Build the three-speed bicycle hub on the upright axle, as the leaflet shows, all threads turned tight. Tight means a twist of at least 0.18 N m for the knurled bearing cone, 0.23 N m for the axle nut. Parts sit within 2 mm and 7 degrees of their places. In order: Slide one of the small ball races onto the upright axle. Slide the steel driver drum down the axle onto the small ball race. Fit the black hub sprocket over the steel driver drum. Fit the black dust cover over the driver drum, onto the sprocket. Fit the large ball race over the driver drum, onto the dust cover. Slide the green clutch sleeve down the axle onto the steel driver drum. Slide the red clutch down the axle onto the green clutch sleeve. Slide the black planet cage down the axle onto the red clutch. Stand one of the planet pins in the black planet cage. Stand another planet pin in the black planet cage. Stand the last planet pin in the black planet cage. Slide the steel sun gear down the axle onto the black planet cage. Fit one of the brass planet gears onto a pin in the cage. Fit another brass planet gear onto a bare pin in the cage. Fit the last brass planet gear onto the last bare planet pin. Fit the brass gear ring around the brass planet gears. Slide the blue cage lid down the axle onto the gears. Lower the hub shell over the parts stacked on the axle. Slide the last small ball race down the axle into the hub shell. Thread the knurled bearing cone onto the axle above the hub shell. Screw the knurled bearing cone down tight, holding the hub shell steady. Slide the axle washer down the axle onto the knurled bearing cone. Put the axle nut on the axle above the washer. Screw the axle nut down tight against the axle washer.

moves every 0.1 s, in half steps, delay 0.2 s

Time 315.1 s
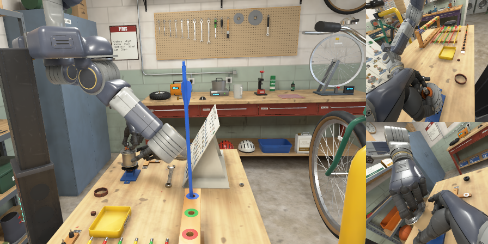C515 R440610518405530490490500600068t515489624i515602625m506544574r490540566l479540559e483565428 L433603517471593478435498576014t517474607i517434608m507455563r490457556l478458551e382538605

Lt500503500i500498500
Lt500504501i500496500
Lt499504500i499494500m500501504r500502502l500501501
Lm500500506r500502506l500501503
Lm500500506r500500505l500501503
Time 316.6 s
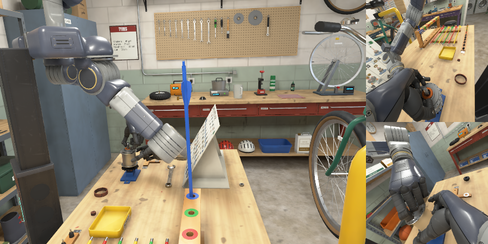C515 R440610518405529490490500600068t515489623i515602625m506544574r490540566l479540559e483565428 L433602517471593478435498576021t517479607i517428608m507457574r490459565l479461559e382537605

Rt500499500
hold
hold
hold
R496500499t500505501i500495501 L501488503i500499500
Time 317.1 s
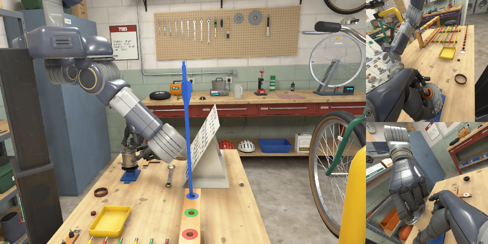C515 R440610518405530490490500600071t515488623i515605624m506544574r490540566l479540559e483565428 L433602517471593478435498576021t517479607i517428608m507457574r490460566l479461559e382537605

R491502499t500509502i500491502 L507478507
R487502498t500509501i500491501 L519470518
R485502497502500501500t500506500i500493500 L530466530e498484506
R487502498t500504500i500495500 L536468546501494498500e491482506
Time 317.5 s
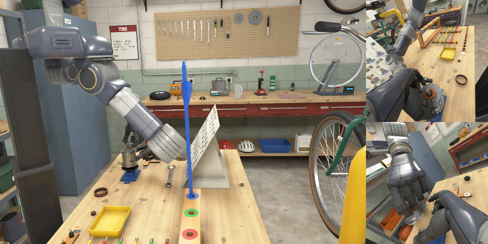C515 R439611518405529490490500600062t515494624i515599625m506544574r490540566l479540559e483566428 L435599519471593478435498576022t517479607i517427608m507457574r490460566l479461559e381536606

R491502499t500504500i500495500 L538478562502490497500e481488507
R494502498t500505500i500494500 L536494575503484495500e469498506
Rt500505500i500495500 L535510584503478495500e462504506
Rt500505500i500494500 L527528588503476495500e460512502
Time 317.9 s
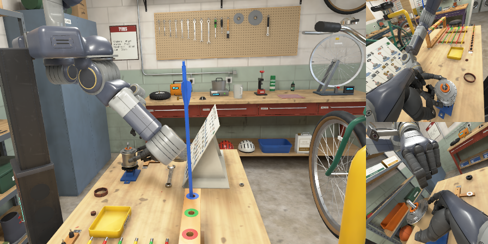C515 R437611518405529491490500600052t515500624i515591625m506544574r490540566l479540559e481567427 L444594531474594477431498572022t517479607i517427608m507457574r490460566l479461559e379533607

Rt500505500i500494500 L521544587505474496500e460520499
Rt500505500i500494500 L516554581505472496500e462528496
Rt500504500i500495500 L513560577504474498500e467528495
Rt500504500i500499500 L515560578504476498500e478528493
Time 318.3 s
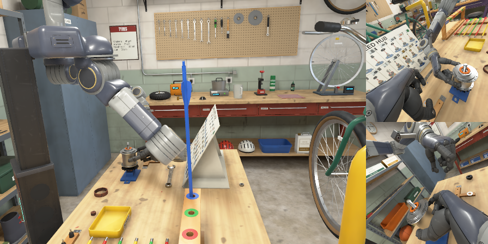C515 R437611518405529491490500600041t515507624i515583625m506544574r490540566l479540559e481567427 L450603552482595475416499555022t517479607i517427608m507457574r490460566l479461559e368537607

Rt500504500 L518558577505478496500e487528491
Rt500504500 L521556577505482496500
Rt500504500 L522554575504486498500
Ri500495500 L522546568504488498500
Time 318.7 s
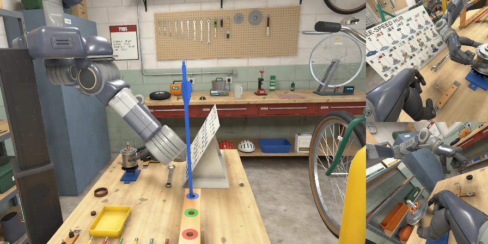C515 R437611518405529491490500600037t515511624i515583625m506544574r490540566l479540559e481567427 L454615568488596475409499542022t517479607i517427608m507457574r490460566l479461559e365542606

Rt501514499i501484499m500500498r500501498l500500499 L520536557504492498500
Rt502524496i503473496m500500497r500500497l500500497 L514526541504494498500
Rt502528494i503471494m500500497 L506516526504496498500e511504498
Rt502530493i503470493m500500497r500500497 L502506511
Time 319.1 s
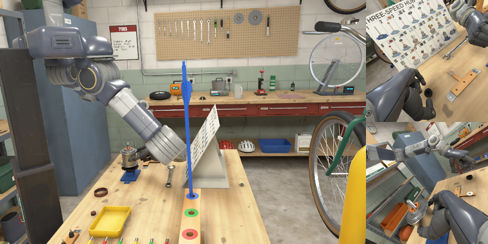C515 R437611518405529491490500600034t515513624i515580625m506544572r490540564l478540558e481567427 L459625583491597476406500534022t517479607i517427608m507457574r490460566l479461559e367551602

Rm500500497r500500497l501501498
Rm500500497l501501498
Rt502529494m500500497r500500497l501501498
hold
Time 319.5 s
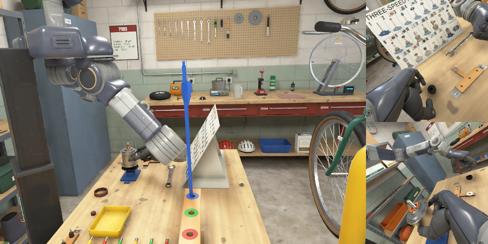C515 R437611518405529491490500600033t515514624i515580625m506544569r490540561l479540555e481567427 L460626585492597477406500533022t517479607i517427608m507457574r490460566l479461559e368550602

Rm500500497r500501497l500500498
L499496497
R496500499m500500497r500501498l500500498
hold
hold
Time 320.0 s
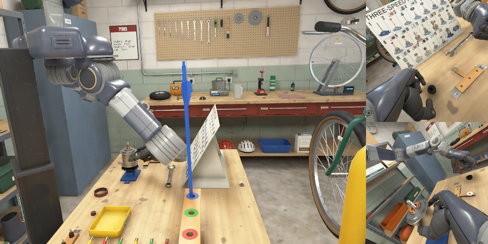C515 R437611518405529491490500600033t515514624i515580625m506544565r490541558l478541553e481567427 L460626584492597477406500533022t517479607i517427608m507457574r490460566l479461559e368550603

Rm500501499r500501499l500501499 L501504496
L504512491
L508520484
Rr499501499 L510524482
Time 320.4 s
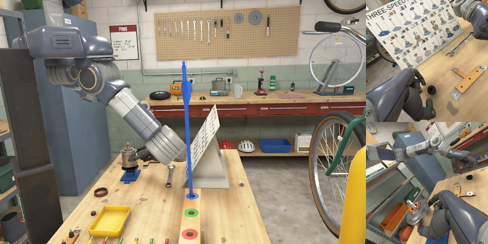C515 R437611518405529491490500600033t515514624i515580625m506544563r490542557l478541551e481567427 L460627584492597477406500533022t517479607i517427608m507457574r490460566l479461559e368550602

L506526487
L503526492
L499522497
L498516499
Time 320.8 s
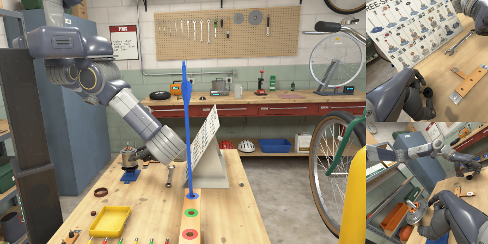C515 R437611518405529491490500600034t515514624i515580625m506545563r490542556l478542551e481567427 L462632581492597477406500533022t517479607i517427608m507457574r490460566l479461559e371554600

L498508499
hold
hold
Lt501495500i501504500
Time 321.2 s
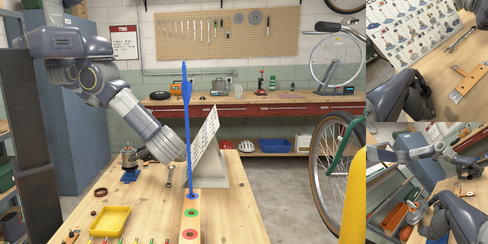C515 R437611518405529491490500600034t515514624i515580625m506545563r489542556l478542551e481567427 L463635581492597477406500533022t517479607i517427608m507457574r490460566l479461559e372556599

L497500501i501505500
Li500505500
Li500505500
Li501505500
Lt500499500i501505500
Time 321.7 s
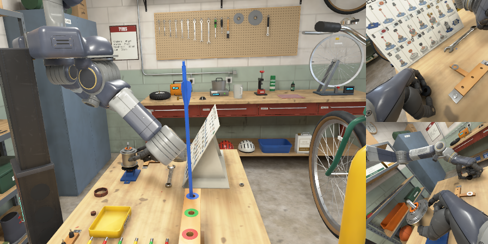C515 R437611518405529491490500600034t515514624i515580625m506545563r489542556l478542551e481567427 L463636581492597477406500533015t518474607i517431608m507457574r490460566l479461559e372556599

Lt499502499i500501499
Lt500497498i500503498m500500499r500500499
Lt500493497i501506496m500500497r500500497l501500497
Lt501491497i502508496
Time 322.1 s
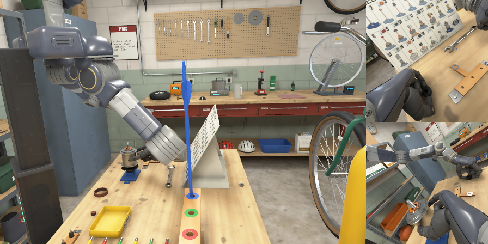C515 R437611518405529491490500600034t515514624i515580625m506545563r489542556l478542551e481567427 L463636581492597477406500533014t517475607i518435608m507457574r490460566l479461559e372556599

Li501508497m500500497r500500497
Lt501492497i501509497m500500497r500500497l501500498
Lm500500497l500500498
Lm500500497r499500497l500500498
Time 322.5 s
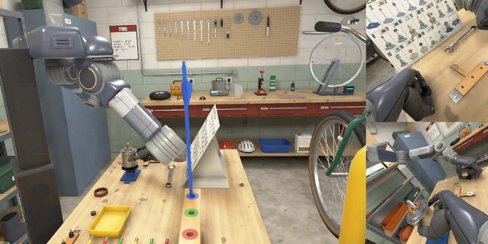C515 R437611518405529491490500600034t515514624i515580625m506545563r489542556l478542551e481567427 L462636581492597477406500533011t517473606i518436607m507457571r491460563l479461556e372556599

Li502510496m500500497r499500497l500500498
L498496499
L498488499m500500497r500499498l500499498
L497480498
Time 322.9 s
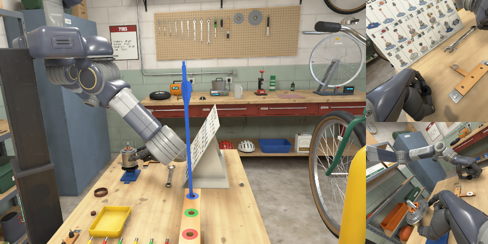C515 R437611518405529491490500600034t515514624i515580625m506545563r489542556l478542551e481567427 L463636581492597477406500533011t518472606i517435608m507457567r490460559l479461554e372556599

L494472491500502500500e498478513
L492464483500504500500m500499499r500499498l500499499
L488454468500506500500
L483444454500510500500
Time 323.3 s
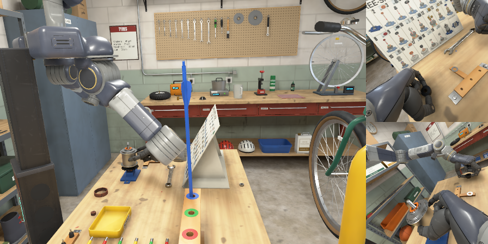C515 R437611518405529491490500600034t515514624i515580625m506545563r489542556l478542551e481567427 L462632580492597477406500534010t518471606i518435608m507457564r490459558l479460552e371554601

L478434444500512500500t500493498m500499499r500498499l500499499
L473432436500516500500e493456517
L471432432500518500500e499454516
L469434428499518502500e501462513
